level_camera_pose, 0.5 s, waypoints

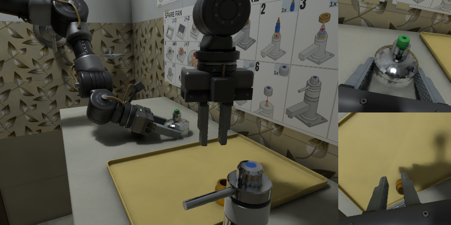R 77 171 393, 0 100 0, 99 0 11, 24. L 10 250 640, 92 37 15, 17 0 -99, 71. Camera 264, 0 30 95, 100 1 0
R519543348500600500599500511024 L502563410592537515517500401071

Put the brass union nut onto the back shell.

R522547334500600500597500526024 L502563410592537515517500401062
